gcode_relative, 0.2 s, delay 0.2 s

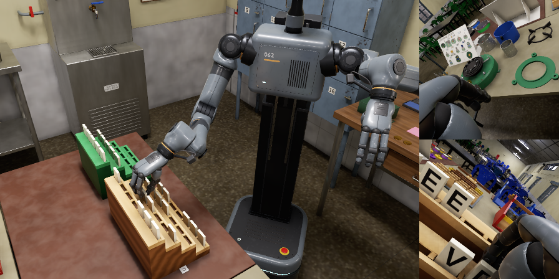R 657 -341 151, 21 -16 -96, 76 -59 27, 8, tips 16 34 123, 25 59 125, 6 58 125, -13 40 66. L 519 277 380, 0 0 -100, -100 0 0, 96, tips 17 13 122, 29 -106 123, 6 -107 125, -18 -107 121. Camera 1431 130 954, -79 -26 -56, -32 95 1

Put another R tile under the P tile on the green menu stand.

T1 G91 G1 X-0.6 Y-0.6 Z4.5 A0.0 B0.0 C0.0 S0.0
T1 M100 (thumb) 1.9 19.9 -7.6
T1 M100 (index) -1.2 -5.9 -3.5
T1 M100 (middle) 0.0 -6.1 -4.5
T1 M100 (ring) 0.1 1.0 -2.1
